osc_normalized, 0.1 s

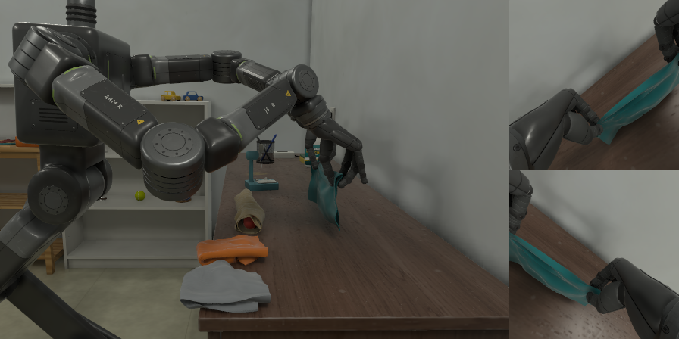R 587 -158 927, -1 5 -100, 100 7 0, 0, tips 16 37 123, 20 51 125, 5 49 124, -12 47 121, -28 88 110. L 589 40 927, -1 -5 -100, -99 11 0, 0, tips 15 -33 125, 17 -48 125, 5 -47 126, -12 -47 122, -28 -49 110. Base. Camera 375 -1007 1108, 4 98 -18, 100 -4 1

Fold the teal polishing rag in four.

[0.000, 0.000, 0.000, 0.000, 0.000, 0.000, 1.00, 0.000, 0.000, 0.000, 0.000, 0.000, 0.000, 0.000, 0.000, 0.000, 0.000, 0.000, 0.000, 0.000, 0.000, 0.000, 0.000, 0.000, 0.000, 0.000, 0.000, 0.000, 1.00, 0.000, 0.000, 0.000, 0.000, 0.000, 0.000, 0.000, 0.000, 0.000, 0.000, 0.000, 0.000, 0.000, 0.000, 0.000, 0.000, 0.000, 0.000]
